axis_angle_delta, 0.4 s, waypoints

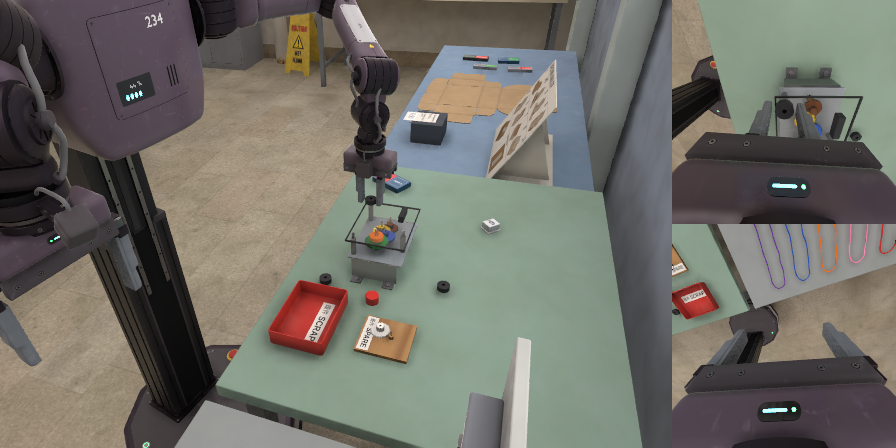R 417 -358 359, 0 0 -100, 0 -100 0, 110. L 382 320 111, 0 0 -100, 99 13 0, 34. Base. Camera 845 -512 711, -46 68 -58, 85 53 -5

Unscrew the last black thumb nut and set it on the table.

right position: 0.0 0.0 0.1; rotation: -0.03 -1.00 0.03 0.1
left position: 0.0 0.0 0.0; rotation: 0.00 0.00 -1.00 54.6
base: 0.0 0.0 0.0
